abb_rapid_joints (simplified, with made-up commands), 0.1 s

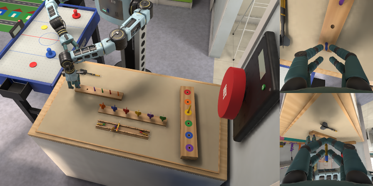R joints 52 60 -64 122 -93 40 69, 453 -53 122, 27 77 -58, -94 34 0, 0, tips 19 -6 131, 19 8 130, -19 10 132, -19 -10 131. L joints 84 6 -87 42 85 -86 -106, 607 80 59, -1 -1 -100, 79 61 -2, 13, tips 18 14 131, 19 -15 131, -19 -16 131, -19 16 131. Torso joints 644. Base. Camera 1090 874 1142, -49 -33 -81, -55 83 0
T_ROB_R: MoveAbsJ [51.8,60.4,-63.6,122.4,-92.7,40.2,69.5], v10, fine, tool0;
T_ROB_R: g_MoveTo 0.0;
T_ROB_R: Set_thumb [18.7,-5.5,130.6];
T_ROB_R: Set_index [18.6,7.6,130.2];
T_ROB_R: Set_middle [-18.6,10.4,131.7];
T_ROB_R: Set_ring [-18.6,-10.5,131.4];
T_ROB_L: MoveAbsJ [83.6,6.1,-87.5,41.7,85.3,-86.5,-106.5], v10, fine, tool0;
T_ROB_L: g_MoveTo 13.0;
T_ROB_L: Set_thumb [18.5,14.2,131.4];
T_ROB_L: Set_index [18.6,-15.0,131.5];
T_ROB_L: Set_middle [-18.6,-16.1,131.1];
T_ROB_L: Set_ring [-18.6,16.0,131.0];
Set_torso [644.0];
Set_base [0.0,0.0,0.0];

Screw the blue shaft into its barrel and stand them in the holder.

T_ROB_R: Set_thumb [18.7,-2.8,129.6];
T_ROB_R: Set_index [18.6,3.9,129.4];
T_ROB_R: Set_middle [-18.6,3.7,129.3];
T_ROB_R: Set_ring [-18.6,-4.5,129.3];
T_ROB_L: g_MoveTo 2.8;
T_ROB_L: Set_thumb [18.5,8.3,131.4];
T_ROB_L: Set_index [18.6,-9.1,131.4];
T_ROB_L: Set_middle [-18.6,-11.1,131.1];
T_ROB_L: Set_ring [-18.6,11.1,131.0];
